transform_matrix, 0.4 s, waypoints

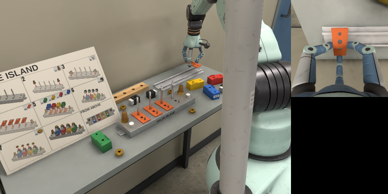R 510 -345 60, 0 0 -100, 51 86 0, 38, tips 0 -26 146, 24 15 147, -23 13 146. Base. Camera -241 555 586, 66 -52 -54, -63 -77 -3
matrix: -0.861 0.508 0.004 0.510 0.508 0.861 0.000 -0.345 -0.003 0.002 -1.000 0.060; gripper: 0.038; thumb: 0.000 -0.026 0.146; index: 0.024 0.015 0.147; middle: -0.023 0.013 0.146
base: 0.000 0.000 0.000

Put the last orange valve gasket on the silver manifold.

matrix: -0.861 0.508 -0.004 0.467 0.508 0.861 0.002 -0.261 0.004 0.000 -1.000 0.097; gripper: 0.023; thumb: 0.000 -0.020 0.144; index: 0.017 0.008 0.143; middle: -0.018 0.011 0.144
